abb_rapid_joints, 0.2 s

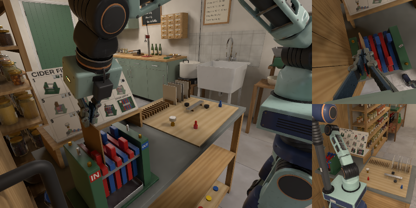R joints -52 49 29 69 -58 68 97, 405 566 290, 53 -2 -85, -3 -100 1, 3. Torso joints 445. Base. Camera -2 723 486, 65 -66 -38, -72 -69 -4
MoveAbsJ [-52.4,49.1,29.0,68.9,-58.2,68.0,96.7], vmax, fine, tool0;
g_MoveTo 2.6;
Set_torso [444.6];
Set_base [0.0,0.0,0.0];

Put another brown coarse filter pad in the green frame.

MoveAbsJ [-52.0,49.8,29.4,68.1,-57.4,67.9,95.8], vmax, fine, tool0;
g_MoveTo 0.0;
